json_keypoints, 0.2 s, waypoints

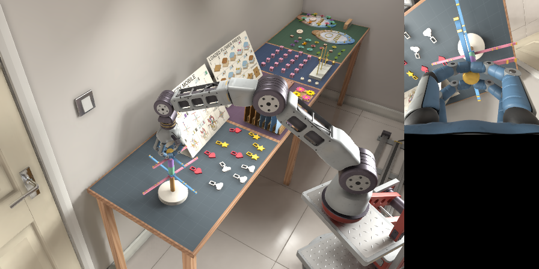R 792 -465 1030, 0 0 -100, 100 8 0, 0, tips 19 -6 129, 18 5 128, -18 9 129, -18 -9 129. Base. Camera 1164 559 2047, -34 -68 -64, -89 45 0
{"arm": {"points": [792.1, -465.7, 1149.5, 782.2, -466.3, 1029.5, 802.1, -464.6, 1029.5], "thumb": [18.8, -6.4, 128.6], "index": [18.4, 4.9, 127.8], "middle": [-18.4, 9.3, 129.1], "ring": [-18.4, -9.2, 129.1]}, "base": [0.0, 0.0, 0.000]}

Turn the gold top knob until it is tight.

{"arm": {"points": [791.8, -465.5, 1149.5, 782.2, -464.3, 1029.5, 802.1, -466.7, 1029.5], "thumb": [18.8, -2.2, 127.0], "index": [18.4, -3.0, 124.5], "middle": [-18.4, 0.9, 124.5], "ring": [-18.4, -1.5, 124.4]}, "base": [-0.1, 0.1, 0.000]}
